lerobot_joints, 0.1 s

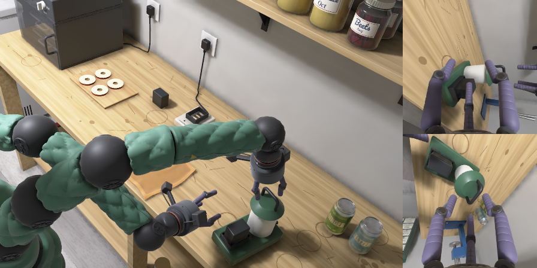R joints 23 19 7 63 -15 66 15, 588 -515 240, 29 -5 -95, 59 80 14, 56. L joints -68 68 10 62 -88 67 34, 495 -408 140, 94 3 -35, 35 14 93, 65. Torso joints 165. Camera -87 -807 1042, 58 47 -67, 70 -70 12
{"right_j1.pos": 22.6, "right_j2.pos": 19.5, "right_j3.pos": 6.7, "right_j4.pos": 62.8, "right_j5.pos": -14.9, "right_j6.pos": 66.3, "right_j7.pos": 14.8, "right_grip.pos": 55, "left_j1.pos": -67.6, "left_j2.pos": 68.1, "left_j3.pos": 10.3, "left_j4.pos": 61.8, "left_j5.pos": -87.9, "left_j6.pos": 67.2, "left_j7.pos": 34.2, "left_grip.pos": 63, "t1.pos": 165.4}

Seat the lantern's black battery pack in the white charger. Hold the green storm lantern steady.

{"right_j1.pos": 22.6, "right_j2.pos": 19.1, "right_j3.pos": 7.2, "right_j4.pos": 63.5, "right_j5.pos": -15.2, "right_j6.pos": 64.9, "right_j7.pos": 15.5, "right_grip.pos": 55, "left_j1.pos": -67.8, "left_j2.pos": 65.3, "left_j3.pos": 17.8, "left_j4.pos": 57.4, "left_j5.pos": -89.6, "left_j6.pos": 66.2, "left_j7.pos": 34.1, "left_grip.pos": 63, "t1.pos": 168.9}
